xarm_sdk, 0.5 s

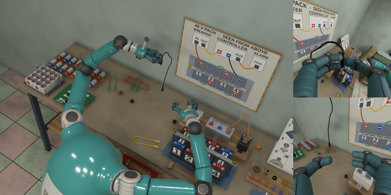R 594 -66 313, 54 81 -24, 83 -55 -1, 42, tips 0 -30 130, 12 29 130, -12 29 131. L 566 98 519, 56 -77 -30, -71 -63 31, 4, tips 0 12 131, 12 -7 131, -12 -9 131. Base. Camera -398 -763 1603, 49 48 -73, 74 -67 5
right.set_servo_cartesian([593.7, -66.1, 312.6, -178.7, -76.1, 55.1])
right.set_gripper_position(284)
right.move_thumb(0.0, -30.3, 129.6)
right.move_index(11.5, 28.9, 130.3)
right.move_middle(-11.5, 28.9, 130.6)
left.set_servo_cartesian([566.3, 97.7, 519.5, 134.1, -64.6, -5.5])
left.set_gripper_position(25)
left.move_thumb(0.0, 12.5, 131.0)
left.move_index(11.5, -7.3, 130.6)
left.move_middle(-11.5, -9.5, 131.3)
base.move(0.0, 0.0, 0.0)

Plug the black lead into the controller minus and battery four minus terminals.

right.set_servo_cartesian([592.7, -60.0, 313.1, -178.6, -76.1, 54.4])
right.set_gripper_position(287)
right.move_index(11.5, 29.5, 130.2)
right.move_middle(-11.5, 29.5, 130.5)
left.set_servo_cartesian([580.3, 39.1, 523.7, 180.6, -76.4, -55.0])
left.set_gripper_position(2)
left.move_thumb(0.0, -11.5, 110.3)
left.move_index(11.5, 10.6, 117.6)
left.move_middle(-11.5, 11.4, 117.2)
base.move(0.1, -0.1, 0.0)
